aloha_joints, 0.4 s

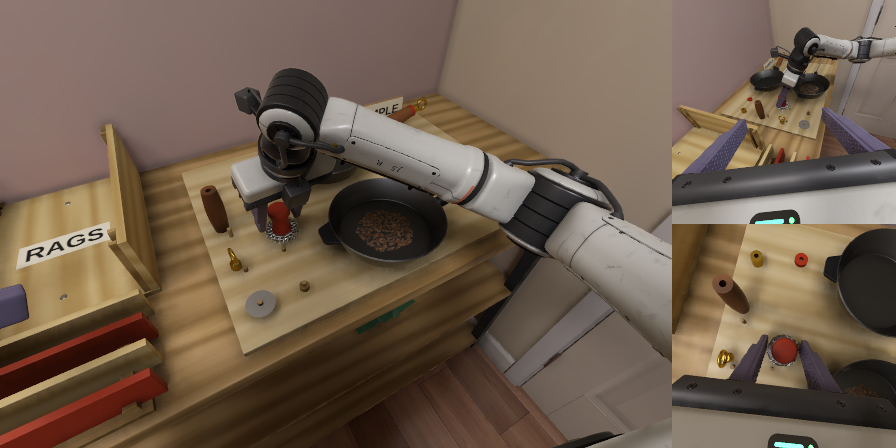R joints 68 18 -63 94 -129 94 47, 556 -34 50, 38 12 -92, 29 -96 0, 54. L joints 4 56 35 142 -75 78 -2, 363 200 252, 53 -72 -46, -79 -61 5, 128. Torso joints 274. Head -16 46. Camera 147 -22 444, 67 -19 -72, -27 -96 0
[0.076, 0.983, 0.613, 2.472, -1.313, 1.355, -0.040, 1.00, 1.182, 0.319, -1.105, 1.649, -2.249, 1.638, 0.821, 0.42, 0.274, -0.277, 0.806]

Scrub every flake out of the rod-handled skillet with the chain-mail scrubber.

[0.076, 0.983, 0.613, 2.472, -1.313, 1.355, -0.040, 1.00, 1.181, 0.320, -1.105, 1.649, -2.250, 1.636, 0.821, 0.11, 0.274, -0.274, 0.804]
